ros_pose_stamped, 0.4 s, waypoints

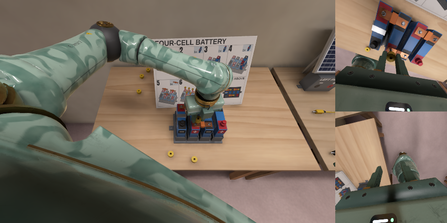R 394 -343 227, 1 0 -100, -83 -56 0, 52. L 383 75 171, 0 0 -100, 65 -76 0, 24. Base. Camera 99 35 645, 45 27 -85, 52 -86 0
right_pose: {position: {x: 0.3938, y: -0.3431, z: 0.2274}, orientation: {x: -0.882, y: 0.471, z: -0.002, w: 0.002}}
right_gripper: {position: 0.0516}
left_pose: {position: {x: 0.3831, y: 0.0749, z: 0.1709}, orientation: {x: -0.938, y: -0.347, z: -0.002, w: 0.001}}
left_gripper: {position: 0.0241}
base: {forward: 0.0000, left: 0.0000, turn_left: 0.000}

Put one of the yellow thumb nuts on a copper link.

right_pose: {position: {x: 0.3935, y: -0.3427, z: 0.2277}, orientation: {x: -0.882, y: 0.471, z: -0.002, w: 0.002}}
left_pose: {position: {x: 0.3836, y: 0.0749, z: 0.1633}, orientation: {x: -0.937, y: -0.348, z: -0.003, w: -0.002}}
left_gripper: {position: 0.0144}
base: {forward: 0.0001, left: -0.0001, turn_left: 0.000}
